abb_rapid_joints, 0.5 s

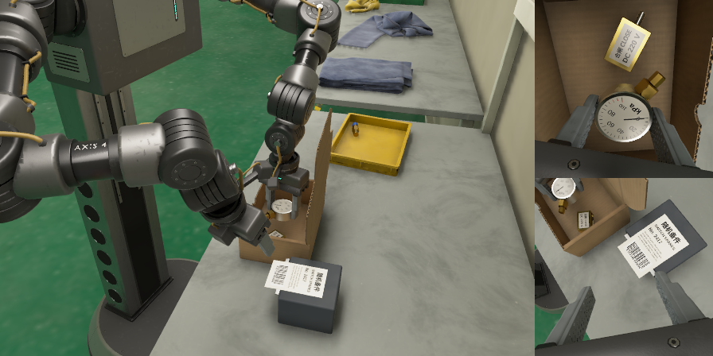R joints 65 49 -69 98 -72 1 53, 524 -251 198, 6 46 -88, 99 -14 -1, 69. L joints 77 -2 -113 81 -66 -9 81, 459 7 66, -1 0 -100, -100 5 1, 57. Torso joints 859. Base. Camera 841 -770 750, -40 72 -57, 88 48 0
T_ROB_R: MoveAbsJ [65.5,48.9,-68.7,98.2,-72.3,1.5,52.6], vmax, fine, tool0;
T_ROB_R: g_MoveTo 69.2;
T_ROB_L: MoveAbsJ [77.3,-2.2,-113.3,81.3,-65.7,-8.9,81.3], vmax, fine, tool0;
T_ROB_L: g_MoveTo 57.2;
Set_torso [859.5];
Set_base [0.0,0.0,0.0];

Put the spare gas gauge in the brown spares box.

T_ROB_R: MoveAbsJ [65.4,48.9,-68.8,98.2,-72.2,1.5,52.5], vmax, fine, tool0;
T_ROB_L: MoveAbsJ [72.6,-3.3,-116.4,74.7,-61.1,-10.4,76.5], vmax, fine, tool0;
T_ROB_L: g_MoveTo 47.5;
Set_torso [860.5];
Set_base [0.1,0.0,0.0];
